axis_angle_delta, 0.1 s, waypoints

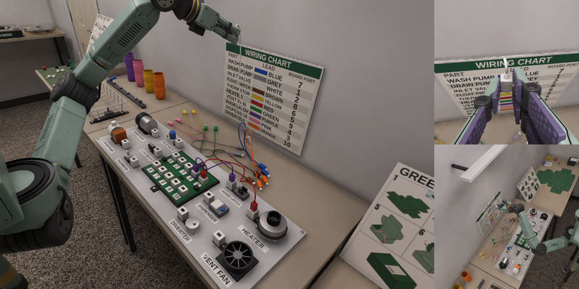R 866 120 1291, 88 -13 -46, -14 -99 0, 15. Base. Camera 269 -472 1450, 56 60 -57, 74 -67 3

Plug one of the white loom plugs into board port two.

position: 0.1 0.1 0.1; rotation: 0.05 0.11 -0.99 9.6; gripper: 0.0
base: 0.0 -0.1 0.0
